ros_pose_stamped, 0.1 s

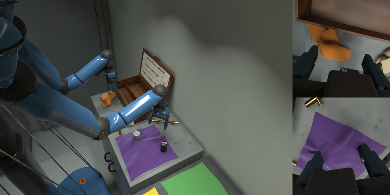R 579 -177 120, 0 1 -100, 58 -82 -1, 81. L 483 257 137, 0 0 -100, 0 -100 0, 94. Base. Camera 189 -724 880, 38 66 -65, 87 -50 0
right_pose: {position: {x: 0.5793, y: -0.1769, z: 0.1201}, orientation: {x: -0.953, y: -0.303, z: 0.000, w: 0.003}}
right_gripper: {position: 0.0810}
left_pose: {position: {x: 0.4825, y: 0.2569, z: 0.1365}, orientation: {x: 1.000, y: 0.000, z: 0.000, w: 0.000}}
left_gripper: {position: 0.0940}
base: {forward: 0.0000, left: 0.0000, turn_left: 0.000}

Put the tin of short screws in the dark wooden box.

right_pose: {position: {x: 0.5780, y: -0.1910, z: 0.1168}, orientation: {x: -0.930, y: -0.369, z: 0.000, w: 0.003}}
right_gripper: {position: 0.0770}
left_pose: {position: {x: 0.4826, y: 0.2568, z: 0.1365}, orientation: {x: 1.000, y: 0.000, z: 0.000, w: 0.000}}
base: {forward: 0.0001, left: 0.0000, turn_left: 0.000}
